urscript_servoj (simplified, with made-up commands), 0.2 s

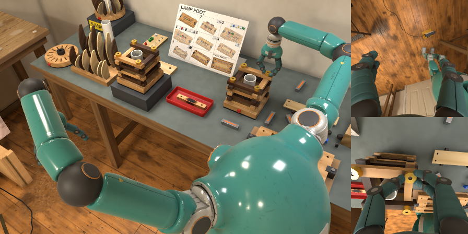R joints 95 95 -82 88 105 -89 162, 450 -483 184, -1 0 -100, -85 -53 0, 16, tips 0 -17 145, 12 16 146, -12 16 146. L joints -6 138 19 77 136 -95 93, 401 457 358, 0 -1 -100, 0 -100 1, 126, tips 0 75 145, 12 -74 147, -12 -74 147. Torso joints 472. Base. Camera -316 449 1112, 60 -34 -73, -53 -84 -5
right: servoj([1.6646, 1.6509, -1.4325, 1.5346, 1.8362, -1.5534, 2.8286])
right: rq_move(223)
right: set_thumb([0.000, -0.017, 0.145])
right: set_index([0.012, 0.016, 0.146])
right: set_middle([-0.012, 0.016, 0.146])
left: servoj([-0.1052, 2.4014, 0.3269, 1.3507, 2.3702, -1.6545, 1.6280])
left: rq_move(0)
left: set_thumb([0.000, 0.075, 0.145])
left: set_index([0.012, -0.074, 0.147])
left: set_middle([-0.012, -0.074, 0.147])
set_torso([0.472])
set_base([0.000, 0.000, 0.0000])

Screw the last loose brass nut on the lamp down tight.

right: servoj([1.6648, 1.6497, -1.4308, 1.5352, 1.8330, -1.5582, 2.9207])
right: rq_move(221)
right: set_thumb([0.000, -0.019, 0.145])
right: set_index([0.012, 0.017, 0.146])
right: set_middle([-0.012, 0.017, 0.146])
left: servoj([-0.1043, 2.4008, 0.3265, 1.3517, 2.3696, -1.6546, 1.6285])
set_base([0.000, 0.000, -0.0003])
